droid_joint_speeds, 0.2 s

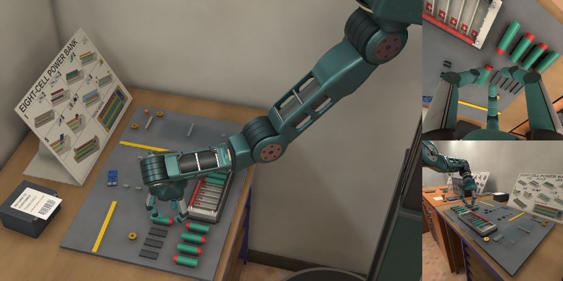R joints -35 38 54 -36 -112 -66, 493 215 74, 0 -1 -100, -5 100 -1, 34, tips 0 -25 153, 22 13 152, -22 13 152. Torso joints 823. Base. Camera 78 1124 1267, 23 -69 -68, -95 -31 0

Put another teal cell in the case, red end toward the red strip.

[0.00, 0.02, -0.04, 0.01, 0.02, 0.01, 0.77, 0.000, 0.000, 0.000, 0.000, 0.000, 0.000, 0.000, 0.000, 0.000, 0.000, 0.006, 0.000, 0.00]
